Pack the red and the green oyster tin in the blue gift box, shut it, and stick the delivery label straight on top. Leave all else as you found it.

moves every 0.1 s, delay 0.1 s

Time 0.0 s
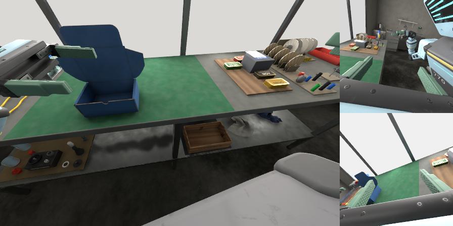C549 R590523319450506586583531546110e633591246 L461528302600507506505504400110e389576244

hold
R500497500 L500497499
R500490499e499492502 L500490499e501490500
R500482499e498484502 L500481499e502481499
R500476499501500500500e500478502 L501475499501500500500e503475499
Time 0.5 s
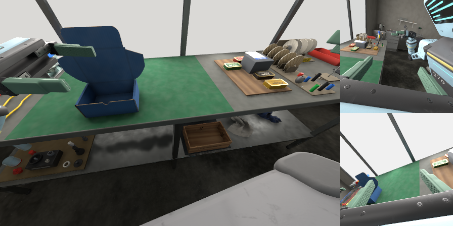C549 R590522319450506586583531546110e633592248 L460528302600507505505504400110e389577245

R500474500e503475504 L500474500e503475501
R500476500e502477504 L500477501e502477501
R500480500e500480503 L500481501e502480499
R500483501e499482501 L500483500e503482499
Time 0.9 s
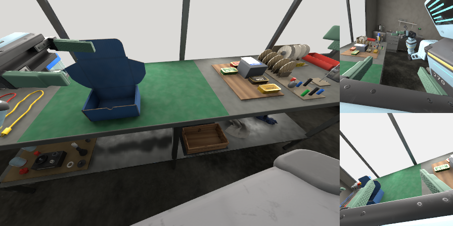C549 R589521322450506586583531547110e633591252 L460526305600507505505505400110e389576248

R500487501499500500500e497486499 L499487501e503484497
R500495501e496493499 L499495501499500500500e502492497
L500500501
hold
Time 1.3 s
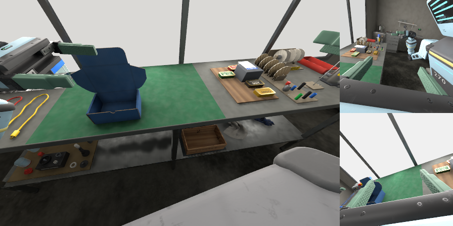C549 R589523324450507586583531546110e631592253 L459529307600507505505504400110e390576248

hold
hold
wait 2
L500500502501499501500
L499502505503497501500
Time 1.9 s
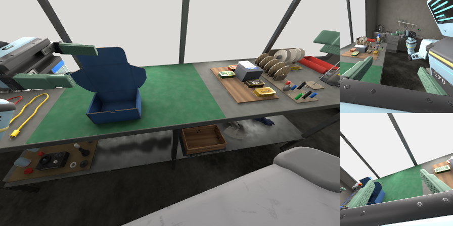C549 R589523324450506586583531546110e631592253 L459529307600507505505504400110e390576248

L499503507504495502500
L498504509505494503500
L497504512506493504500
L496506514508492505500
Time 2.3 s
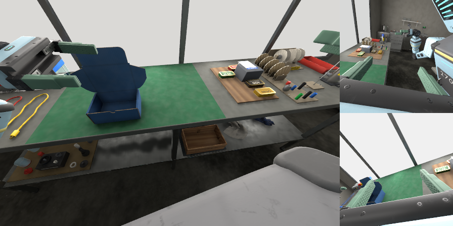C549 R589523324450506586583531546110e631592253 L459530310599509512511510401110e390576248

L495506516510490506500
L494506518511489507500
L492506520512488508500e493495495
L489505521514488509500e492494494
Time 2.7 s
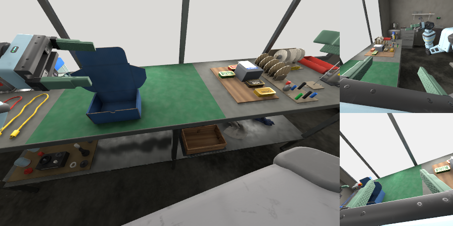C549 R589523324450506586583531546110e631592253 L457533317595515528523525406110e388576247

L486504522516487511500
L484504523517486512500
L482502523519486513500
L479499522520486515500e491494492
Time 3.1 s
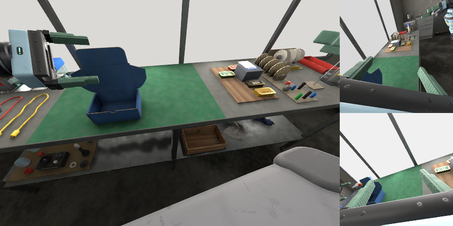C549 R589523324450506586583531546110e631592253 L451535326585520549534550420110e385574244

L477496521522485517500e490493491
L475493520524485519500e491494491
L474491518524486521500e492495492
L473487515525486522500e491494491
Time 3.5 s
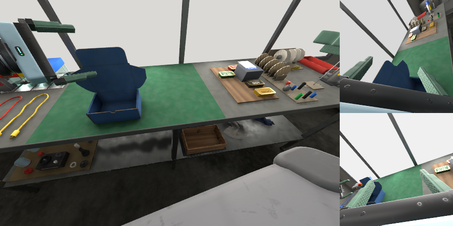C549 R589523324450506586583531546110e631592253 L441534336566519573532581450110e382572241

L473483511526486524500e491494490
L475478507528487526500e491494489
L477476503528488528500e491494488
L480474499528488530500e492494489
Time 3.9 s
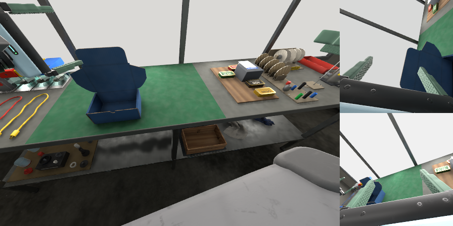C549 R589523324450506586583531546110e631592253 L430526341545507589504599491110e378569236

L484472495529488531500e492494489
L489471490529489533500e492493489
L494471486528490535500e492493488
L500472482528490536500e492494487
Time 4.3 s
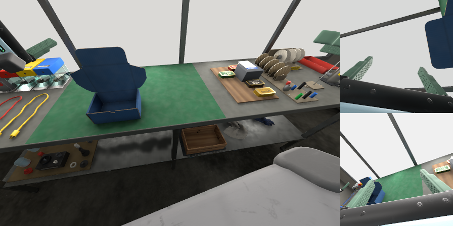C549 R589523324450507586583531546110e631592253 L423515339531484594457585529110e374566231

L506476479528491536500e492494487
L512480476528492538500e493493487
L517484474528492539500e493493487
L520489472527493539500e493492486
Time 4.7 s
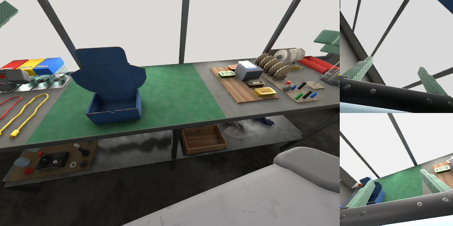C549 R589523324450506586583531546110e631592253 L425504330534463586417532546110e371563226

L524497472526494539500e494492487
L525503472526494539500
L527511473525495540500
L527516474524496540500
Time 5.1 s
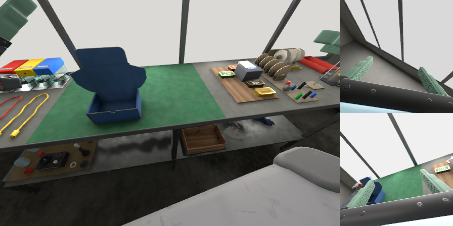C549 R589523324450506586583531546110e631592253 L435502318551456573415462536110e368560220

L525522476523497540500
L523528478523497539500e496494487
L519533480522498539500e497496488
L516536483519499538500e497495488
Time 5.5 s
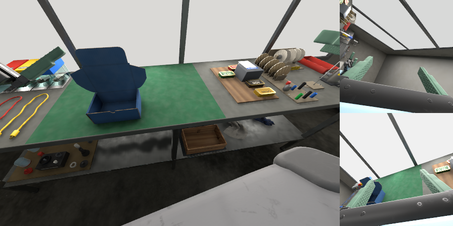C549 R589523324450506586583531546110e631592253 L446511307571469563454412509110e366556214

L511538485518499537500
L507540487517500536500
L502541489516500535500
L498540490515501534500
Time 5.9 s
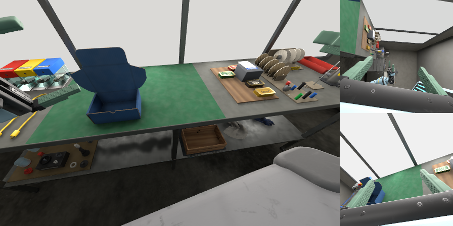C549 R589523324450506586583531546110e631592253 L451528300581495558508402481110e364554208

L494539492514501533500e498497489
L491536493512501531500
L488534495511501530500
L485531495510501529500
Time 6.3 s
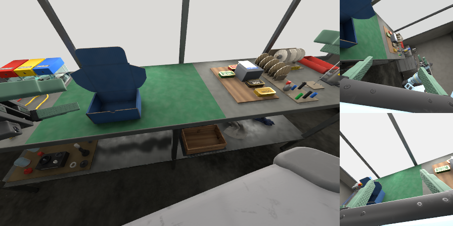C549 R589523324450507586583531546110e631591253 L449544296578523559552424461110e363551203

L484529496508501526500
L483526497507501524500
L483523498506502523500
L482519498505501521500
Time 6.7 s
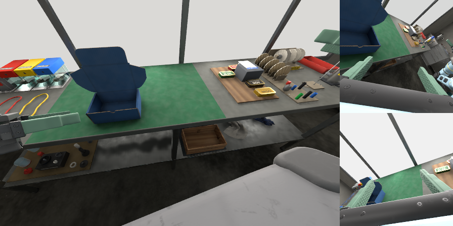C549 R589523324450506586583531546110e631591253 L442557295565543562576456452110e363549198

L483516498505501518500
L485514498504501516500
L486512498503500514500
L488509499502500512500
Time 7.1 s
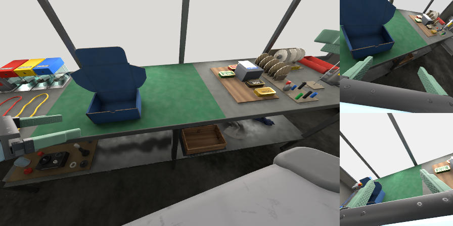C549 R589523324450506586583531546110e631591253 L435564294552555565583483447110e363548196

L490507499502501510500
L492505499501501508500
L494504499501500505500
L497502500501500503500
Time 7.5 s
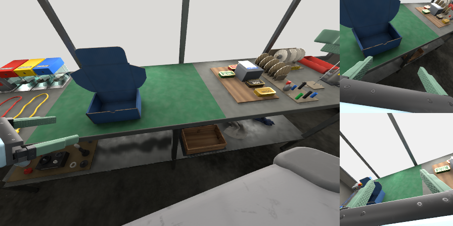C549 R589523324450506586583531546110e631591253 L430568293544561566584497446110e363548194

L499501500
hold
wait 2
R498500501
R496499501500499499500
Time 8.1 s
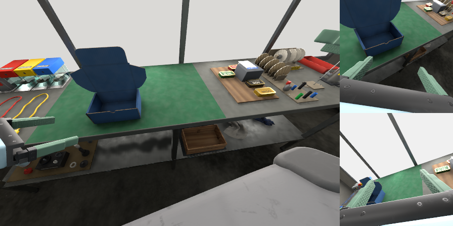C549 R589523324450506586583531546110e631591253 L429568293542561567584500446110e363548194

R492498502501497499500
R489498503501496498500e499497507
R486498504501496498500e499495510
R483497504501495498500e500493511
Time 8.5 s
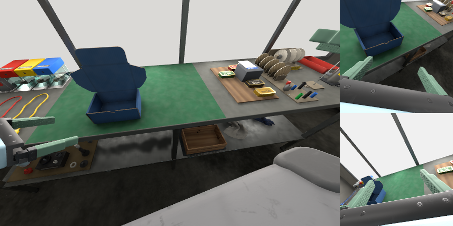C549 R585522324447507584582529549110e632590255 L429568293542561567584500446110e363548194

R479497504501494497500e502492511
R477496504501493496500e503489513
R475497503501492495500e502489514
R473497503502492495500e502488514
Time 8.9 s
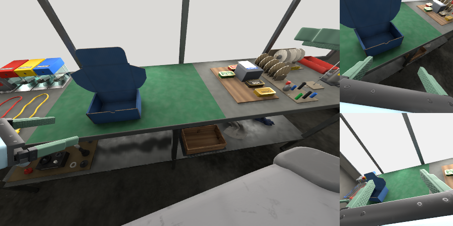C549 R577521326440508580579525557110e632587260 L429568293542562567584500446110e363548194

R471498503502492495500e503486513
R470500502501491494500e503484514
R470500502501491493500e503483515
R470502502501491493500e503481514
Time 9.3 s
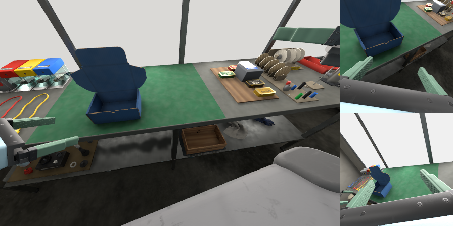C549 R564520328431512572572517567110e634581266 L429568293542561567584500446110e363548194

R470504501501492493500e502480513
R471507500500492492500e503479512
R473508500500492491500e504478510
R475511501500493491500e504477508
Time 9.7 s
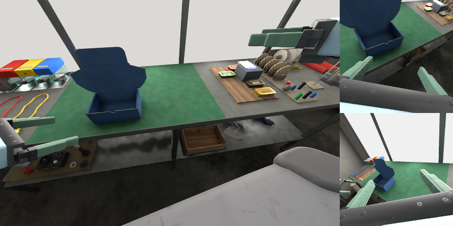C549 R551522328425520563565509575110e635572272 L429568293542561567584500446110e363548194

R478513501500494491500e504477506
R481515501499495491500e506478504
R485516502498496491500e505475503
R489518503498497491500e506477500
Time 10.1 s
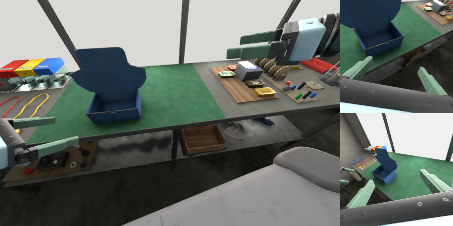C549 R541529329423533555558500582110e638559275 L429568293542562567584500446110e363548194

R493519504498498492500e506478497
R497521505498499492500e506478495
R501521506498500492500e507479493
R505521506497500493500e507481491
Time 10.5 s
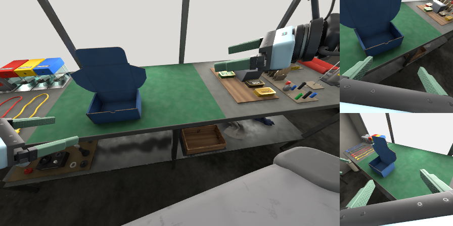C549 R538536331426542552556496583110e639551274 L429568293542561567584500446110e363548194

R509521507497501494500e507481489
R513521507497503494500e506482488
R515521507496504494500e506485487
R517521506496504495500e506486486
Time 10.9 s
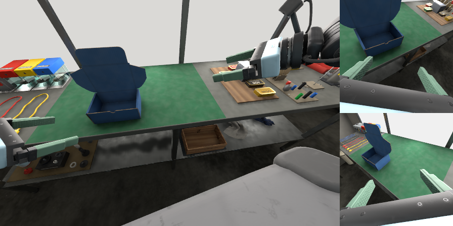C549 R542545334432552552557494582110e642543269 L429568293542561567584500446110e363548194

R519520506497504496500e507486485
R520518505497504497500e506490485
R521516505497505498500e506491484
R522517504497505498500e505494485
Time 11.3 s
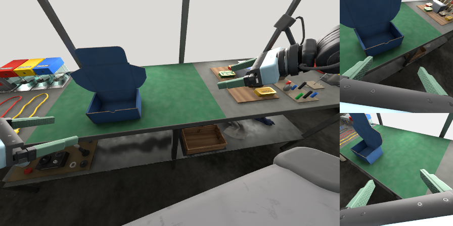C549 R550553336438558553561494579110e645537263 L429568293542561567584500446110e363548194

R522516503497505498500e504497486
R520514503497505499500
R519514502497505499500
R518513501498504499500e503497487
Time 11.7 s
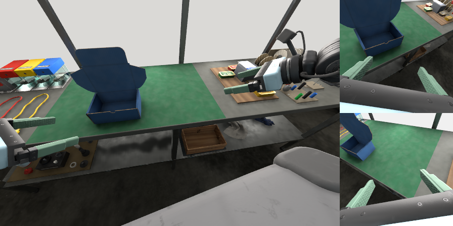C549 R559560338443562554567497574110e647536257 L429569293542561567584500446110e363548194

R515511500498504500500e503501489
R513508500498503501500e502502491
R511507500498503500500
R510507500
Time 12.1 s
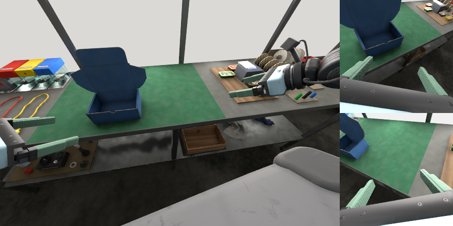C549 R566565338446563556571499570110e648535252 L429568293542561567584500446110e363548194

R507505499499502500500
R505503499
R502502500
hold
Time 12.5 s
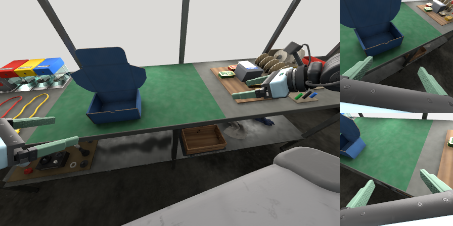C549 R569567338448564556573500568110e648534249 L429568293542561567584500446110e363548194

hold
hold
hold
B501498500
B503494499
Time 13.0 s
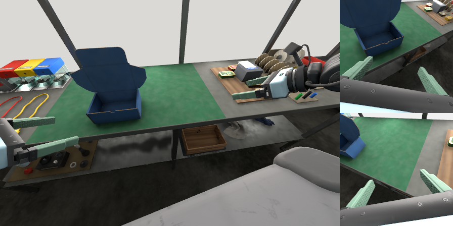C549 R569567338448564556573500568110e648534249 L429568293542561567584500446110e363548194

B505490498
B506487497
B508484497
B509482496
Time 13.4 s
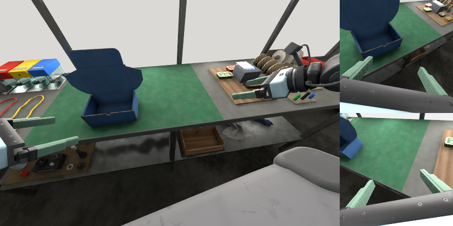C549 R569567338448564556573500568110e647534249 L429568293542561567584500446110e362548193

B510479495
B512475495
R501500500 B513473495
B514471494
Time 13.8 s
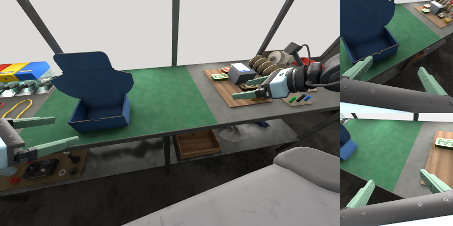C549 R569567338448564556573500568110e647534248 L430568293542561567584500446110e362548193

B515468493
B516466493
B517465493
B518464493
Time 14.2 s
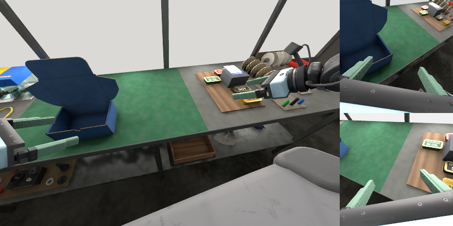C549 R569567338448564556573500568110e646534248 L429568293542561567584500446110e361548192

B519463492
B519461492
B519460492
B519460492
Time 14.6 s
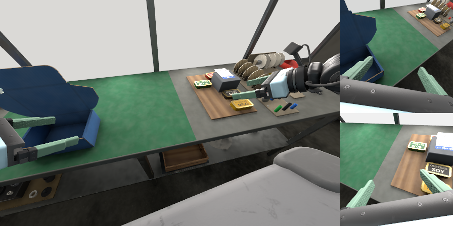C549 R569567338448564556573500568110e648534249 L430568293542561567584500446110e363548194

L500500500 B519461492
B519461492
B518462492
B518463492
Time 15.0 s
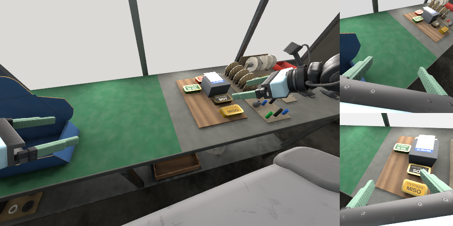C549 R569567338448564556573500568110e646534248 L429568293542561567584500446110e361548192

B518464493
B517465493
B516467493
B515469493
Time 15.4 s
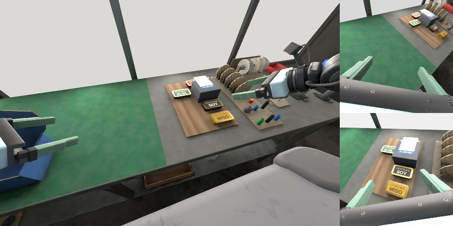C549 R569567338448564556573500568110e646534248 L429568293542562567584500446110e361548192

B514471494
B513473495
B512476495
B510479496
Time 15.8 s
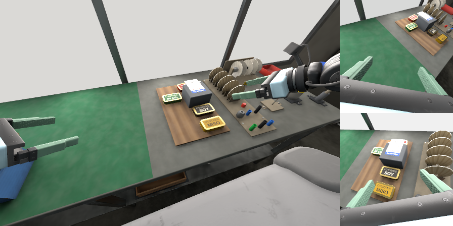C549 R569567338448564556573500568110e647534248 L429568293542562567584500446110e362548192

B508482496
B507485497
B506488498
B504492499
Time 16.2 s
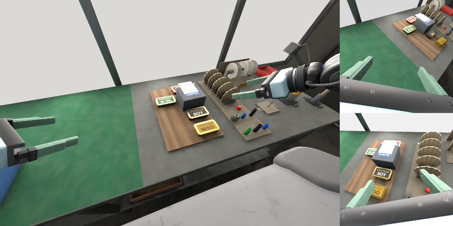C549 R569567338448564556573500568110e647534249 L429568293542562567584500446110e362548193

B503495499
hold
hold
hold
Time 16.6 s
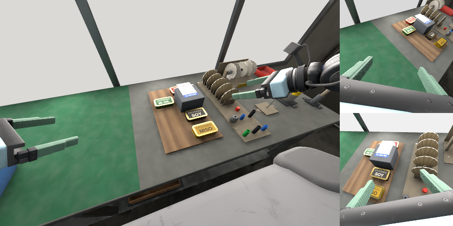C549 R569567338448564556573500568110e648534249 L429568293542562567584500446110e363548194

hold
hold
R499500501500500500472
R492501503500497498500
R483502506499494496500
